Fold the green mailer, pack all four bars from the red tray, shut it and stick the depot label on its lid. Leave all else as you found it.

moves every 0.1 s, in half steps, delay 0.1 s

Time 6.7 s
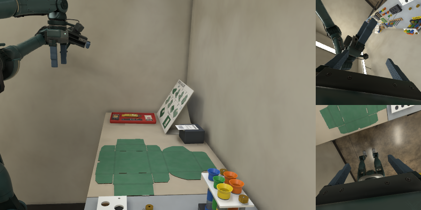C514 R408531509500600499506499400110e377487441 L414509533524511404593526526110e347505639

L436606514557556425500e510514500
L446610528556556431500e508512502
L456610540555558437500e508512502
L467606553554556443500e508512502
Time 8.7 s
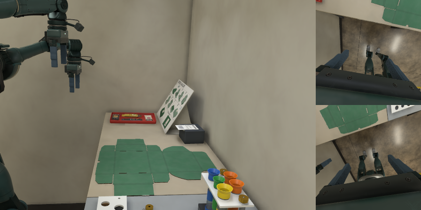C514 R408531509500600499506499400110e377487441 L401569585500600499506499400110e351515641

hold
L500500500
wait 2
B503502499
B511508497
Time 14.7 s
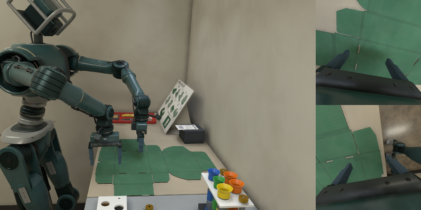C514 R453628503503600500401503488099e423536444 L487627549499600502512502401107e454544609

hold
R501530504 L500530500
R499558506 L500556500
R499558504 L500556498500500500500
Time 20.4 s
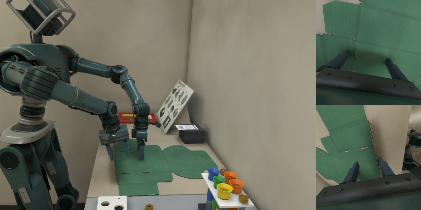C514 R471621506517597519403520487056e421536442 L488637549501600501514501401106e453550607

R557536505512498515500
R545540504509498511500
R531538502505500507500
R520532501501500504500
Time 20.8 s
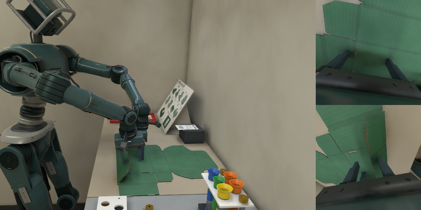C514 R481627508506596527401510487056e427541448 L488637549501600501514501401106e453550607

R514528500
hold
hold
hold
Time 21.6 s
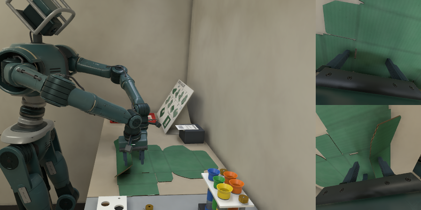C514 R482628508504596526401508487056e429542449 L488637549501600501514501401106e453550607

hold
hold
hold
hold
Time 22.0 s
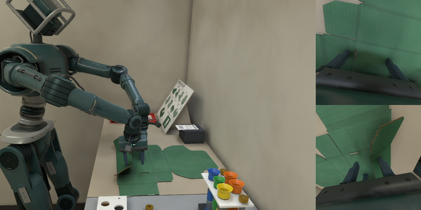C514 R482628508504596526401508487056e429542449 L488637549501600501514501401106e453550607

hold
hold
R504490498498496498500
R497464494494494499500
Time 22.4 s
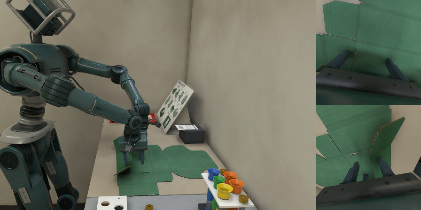C514 R482628508504596526401508487056e429542449 L488637549501600501514501401106e453550607

R481448492491496495500
R459446493492500497500
R444448491490500499500e473456475
R438456486490500503494 Le498506488
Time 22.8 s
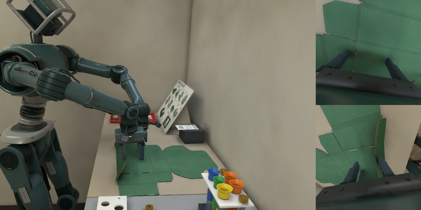C514 R477619507505598521402509484055e425536446 L488637549501600501514501401106e453550607

R427476463493500507500
R415498436496500513488
R409510421496500515500
R414514422496500515500
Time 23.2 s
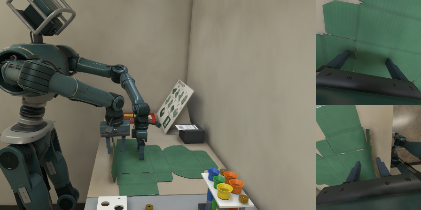C514 R462614499501599515401504484043e415531437 L488637549501600501514501401106e453549607

R434538438496500513500
R458566457
R489572479501500504500
R515562492504500499510
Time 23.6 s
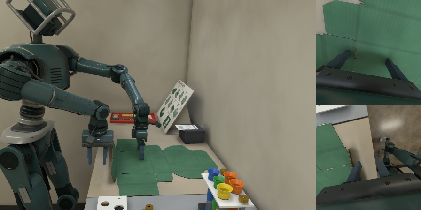C514 R447623485494599513401496484043e403536430 L488637549501600501514501401106e453549607

R540536497509500495500e513522508
R556516497513500492515
R563504500515500492500
R566502508515500494500
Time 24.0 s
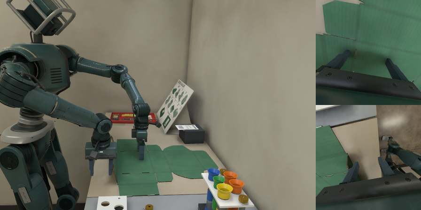C514 R454629485496598519401499484058e406539431 L488637549501600501514501401106e453549607

R563500520515500494500
R559500535517500492500
R544500549515500494500
R531498557516500496500
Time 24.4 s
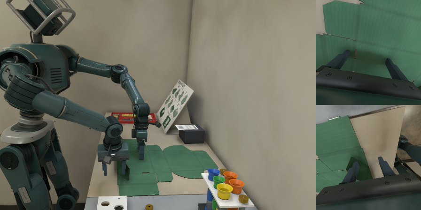C514 R467629490501595532402507484058e413542436 L488637549501600501514501401106e453549607

R516498561514498498500
R504500560510498499485
R489502556510498501500
R482504547510500501471e507502505
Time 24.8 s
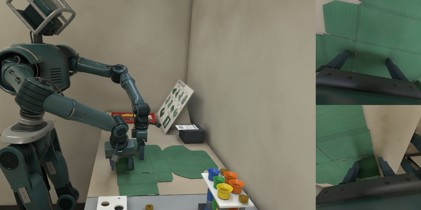C514 R470629501502592539402509484058e416544438 L488637549501600501514501401106e453549607

R480504535
R483504524502500502490
R488502514500500502483
R493504505500500500475
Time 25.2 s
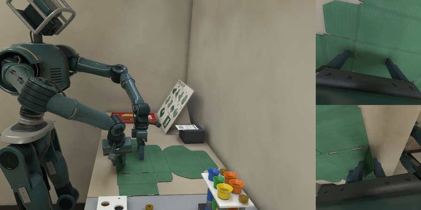C514 R466629509501590543402509484031e417544439 L488637549501600501514501401106e453549607

R496502501500500500500
hold
hold
hold
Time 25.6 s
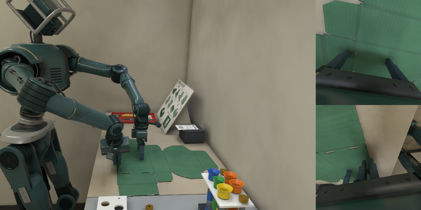C514 R464629510501590543402509484009e417544439 L488637549501600501514501401106e453549607

hold
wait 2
L488466502502504504488
R504500499 L480412503502502504475
L473380511502490502500
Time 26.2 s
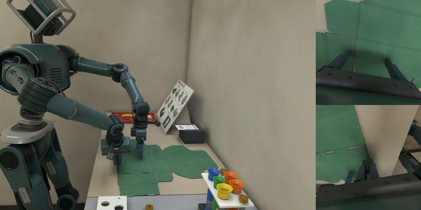C514 R465629509501590543402509484009e417544439 L486629549500600501513501401094e454544610

R498500502 L453394526500474502478
R495500511500502500500 L431434547499448506500
R493500523500506500500 L412472566497424508485
R487502540500510500500 L399496577495410511500
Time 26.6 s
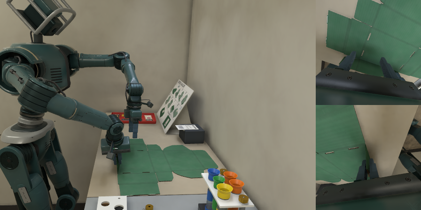C514 R464629511502590543401509485008e417544439 L475614556497600500538501408067e454533620

R483502555500514500500 L395502580495406509487e476474600
R481502561500516500500 L395504580495406511500e468478601
R481500559500516500500 L395504580495406511488e462484596
R486500546500512500500 L399504577495410511500
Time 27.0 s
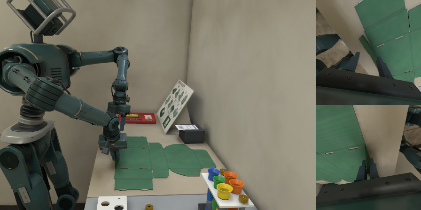C514 R460629523507590542400509497008e422544443 L451614574494599491591502458041e447527646

R492500531500508500500 L408504568495418509500
R496500517 L439502544497444506500
L472502520501474504500
R500502502 L495502505502492502500
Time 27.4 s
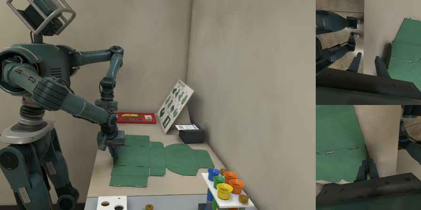C514 R459629527509590542400509501008e424544445 L438614584495599486600505498040e440527659

hold
hold
R500504500 L504532501500498500500
R500508500500500500500 L510564501498496500504
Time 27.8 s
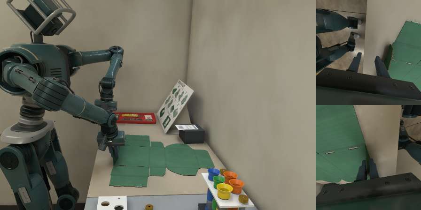C514 R459629528509590542400509501008e424544445 L438615584495599486600505499040e440527659

R500510500 L516572502498496498500
L525560503496498497508
L539536507491500493500
L554516511487500492506e474522536
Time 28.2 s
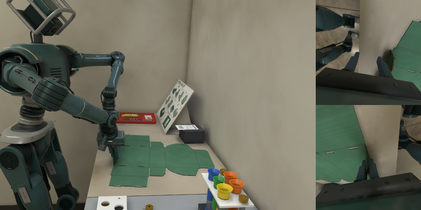C514 R459629528509590542400509501008e424544445 L443629585497599483600503501052e441537659

L562502508485500490500e474516536
L565500502485500490500
L567498487487500490500
L563500474487500490500
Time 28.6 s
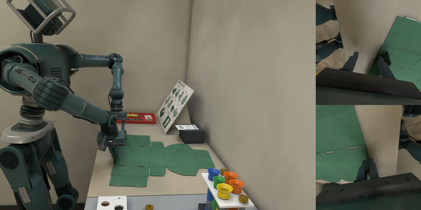C514 R459629528509590543400509502009e424544445 L454629586503596474600497501058e438539663

L551498459485500492500
L538498449485500494500
L523498443487500496497
L511498440490500497485
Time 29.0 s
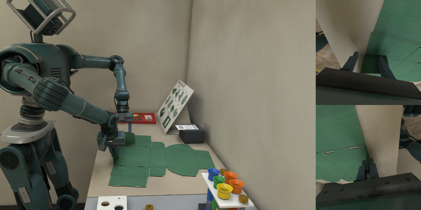C514 R459629528509590543400510502009e424544445 L464629577508593465600492501058e440541660

L497500444490502499500e518512469
L488500449490502501482e515506476
L485500462
L486502471498500500481
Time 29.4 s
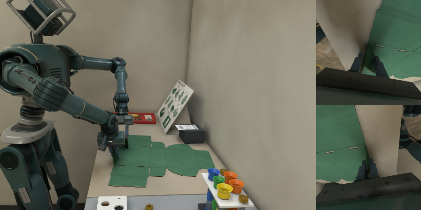C514 R459629528510590543400510502009e424544445 L463629565508590458600492501029e444544653

L488502485
L491502493500500500486
hold
hold
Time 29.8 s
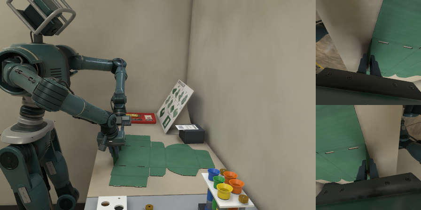C514 R459629528509590543400509502009e424544445 L461629563509590458600491501009e445545652

L498502498
L498502498500500502497
hold
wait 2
R507506495498498500514 L502500502498502502513
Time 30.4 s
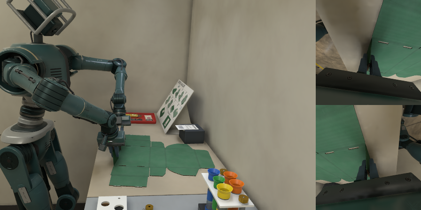C514 R459629528509590543400509502008e424544445 L461629563509590458600491502009e445545652

R517502488498496500528 L509498509498504502527
R521498471e495488495 L516496528
R518498451500498500528 L516498548500500500531
R513498426500500500500 L513500573
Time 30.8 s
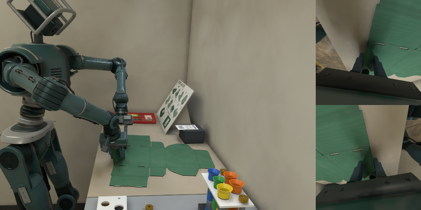C514 R463629522508590542400509500041e422543443 L464629568508590458600491500037e443543656

R509498410498496498514 L511498589502506498517
R514492405488468487500 L518492594512534486500
R523486410479436476500 L523486588521564473500e476462533
R529486426475416475500 L529488573525582473500
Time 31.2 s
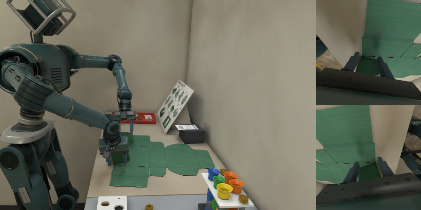C514 R466628503508592537404517477055e414542436 L467627587508592463596483477054e435539667

R529494440475410479503e513490508 L530496559524588479504
R530500452476408483500e524492517 L530502549524592483500
R529506456476410487500e531494522 L530506545522592485500
R531506458476410487500 L532506542522592485500
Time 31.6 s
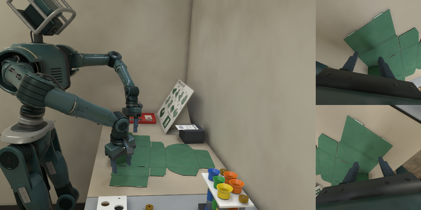C514 R472627493501597526435520427058e416540438 L472626597501597475566480428058e435536666

R533508458476412487500 L532510542522590485500
R529520462478420489500 L531522536521580487500
R524536469483434492503 L524538531517564490503
R514538482489460495500 L514538518509538495500
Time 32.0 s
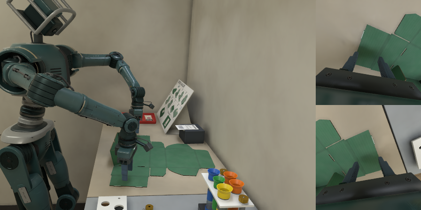C514 R478630485499599510489510401058e422540442 L479630605499599490512490401059e439536662

R505530493 L505530507504516498500
R500524498 L502524500
R500522498 L500522498
R500514500 L500514500500498500500
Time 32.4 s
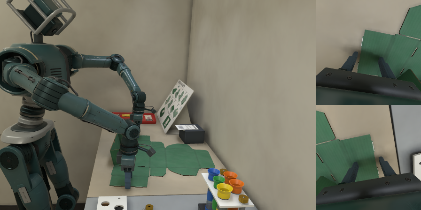C514 R479637483500600507500507400060e424544445 L480637607500600493500493400061e441540659

hold
hold
hold
hold
R503506508502500500500 L499502492
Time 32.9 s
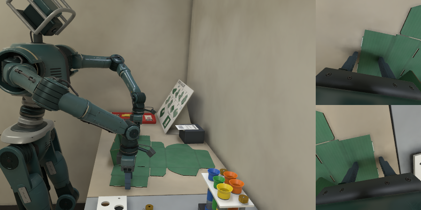C514 R479637483500600506500506400060e424544445 L480637607500600493500493400061e441540659

R506502513 L498502486
R504502520 L497500480
R502502518 L497500480498500500497
R502502514
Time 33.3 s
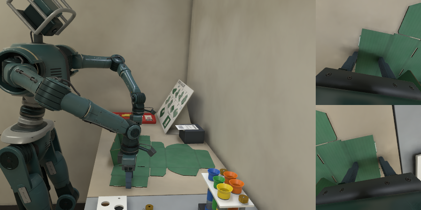C514 R480637485500600505500505400062e425544446 L480637605500600494500494400060e442540658

R501500510
R501498510 L501496492
R501492510 L501492492e503490496
R499482510508500499500 L501482490492500501500e497486506
R500474512512500498500e491486489 L498474488488500500500
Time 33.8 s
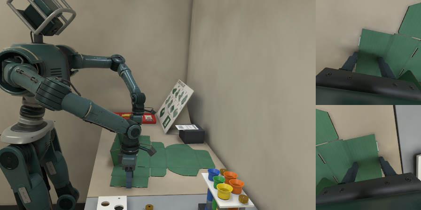C514 R480636486500600506500506400062e425544445 L480636605500600494500494400060e442539658

R500468516514500500500 L498466486486500500500
R501462520518498500500 L500462482484500500500
R499462524522498499500 L501462478478500499500
R499460526526500499500 L501458474474500499500
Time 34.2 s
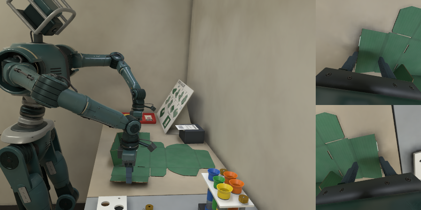C514 R480630487500599514501514401062e422541442 L479630603500599486501486401061e439536662

R500460532528500500500 L500458470472500500500
R500466534528500500500 L502464466472500500500
R501476536 L500474466
R501484538510500501500 L500482466
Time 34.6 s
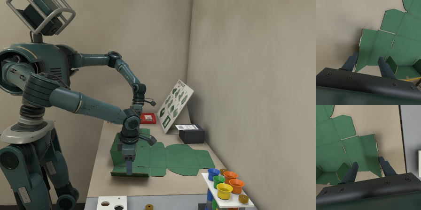C514 R480621491500596530500530404062e419540440 L480621599500595470501470405060e435536666

R499490542 L499488462494502501500
R499494542 L499492462
R500500532 L500500472
hold
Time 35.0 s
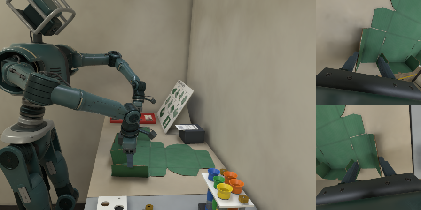C514 R479617497500595530500530405061e421539441 L480617593501595469501469405059e437535664

hold
hold
R500496500 L500492502
R507482495502498500497 L507480507500500500500
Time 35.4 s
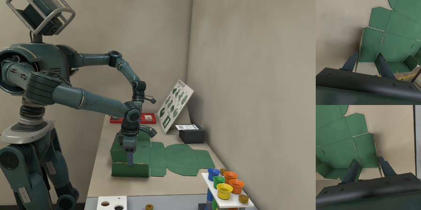C514 R479617497500595531500531405061e420539441 L480617593500595469501469405059e437535664

R539486503494500499500 L548488494512500500500
R568500516484500500496e564490558 L591508474524500501496
R588516523478500501500 L616526461532500500500e576512369
R590518523476500499500 L612536464532500500500e565520359
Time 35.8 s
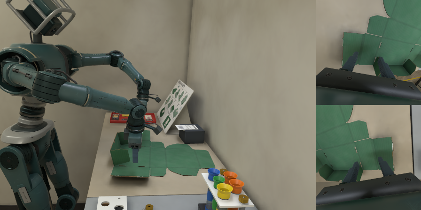C514 R486616498500597526501526403057e426538447 L489616591500597477501477403056e443534656

R584524524476500499500 L579564474522500499500e541542382
R573540521478500499500 L542596485512498498500
R550564516486500500500 L518586496
R523582505494500499500 L506552499
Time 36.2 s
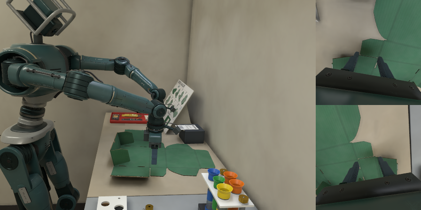C514 R506623504500600508501508400057e442544471 L506631585499600493501493400055e452546630

R504572498 L502528502
R500546498 L500522500
R502528500 L500514500
R500522500 L500510500
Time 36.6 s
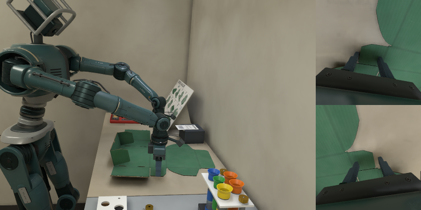C514 R507635504500600507501507400057e443550474 L506637585500600493502493400055e452548629

R500516500
hold
hold
R501506508 L502506498498502500500
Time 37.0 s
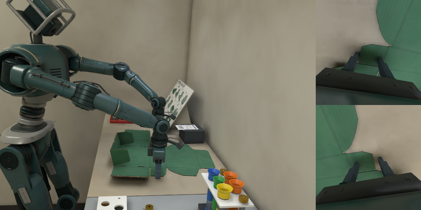C514 R507637504500600507501507400056e443552476 L506637585500600494502494400055e452548628

R502502518 L501502494
R501502522502500500497 L503500490
R501502522502500500497 L502502486
L501502490
